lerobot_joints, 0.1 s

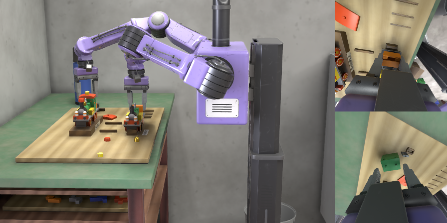R joints 125 23 25 62 -11 -83 89, 631 -304 105, 0 1 -100, -81 -58 0, 66. L joints 115 -12 72 81 -36 -87 21, 383 -160 88, 0 0 -100, -100 -2 0, 45. Torso joints 706. Base. Camera 53 1684 526, 11 -96 -24, -99 -11 -2
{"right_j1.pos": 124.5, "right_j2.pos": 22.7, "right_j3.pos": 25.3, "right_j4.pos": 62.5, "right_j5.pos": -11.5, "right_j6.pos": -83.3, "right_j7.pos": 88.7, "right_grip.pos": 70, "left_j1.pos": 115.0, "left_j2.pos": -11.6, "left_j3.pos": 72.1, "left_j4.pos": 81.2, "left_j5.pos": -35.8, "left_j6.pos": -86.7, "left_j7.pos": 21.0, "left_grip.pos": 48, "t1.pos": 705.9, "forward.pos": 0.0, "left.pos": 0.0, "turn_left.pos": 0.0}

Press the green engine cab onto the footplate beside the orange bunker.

{"right_j1.pos": 124.2, "right_j2.pos": 22.5, "right_j3.pos": 24.8, "right_j4.pos": 62.5, "right_j5.pos": -11.4, "right_j6.pos": -82.4, "right_j7.pos": 90.2, "right_grip.pos": 70, "left_j1.pos": 114.9, "left_j2.pos": -11.5, "left_j3.pos": 72.0, "left_j4.pos": 81.4, "left_j5.pos": -35.9, "left_j6.pos": -86.5, "left_j7.pos": 21.0, "left_grip.pos": 37, "t1.pos": 705.9, "forward.pos": 0.2, "left.pos": 0.0, "turn_left.pos": 0.0}
